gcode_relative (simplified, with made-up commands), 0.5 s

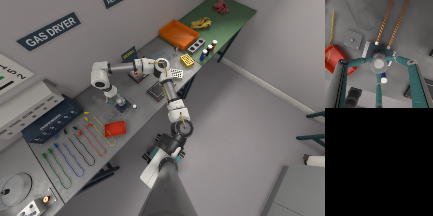R 548 -140 109, 0 0 -100, -28 -96 0, 43, tips 0 -27 199, 25 14 199, -25 14 199. Camera 65 -53 893, 21 -29 -93, -81 -59 0

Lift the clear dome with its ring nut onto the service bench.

G91 G1 X0.0 Y0.4 Z14.8 A0.0 B0.0 C0.0 S28.4
M100 (thumb) 0.0 2.2 -0.8
M100 (index) -3.2 -1.2 -1.2
M100 (middle) 3.1 -1.8 -1.2
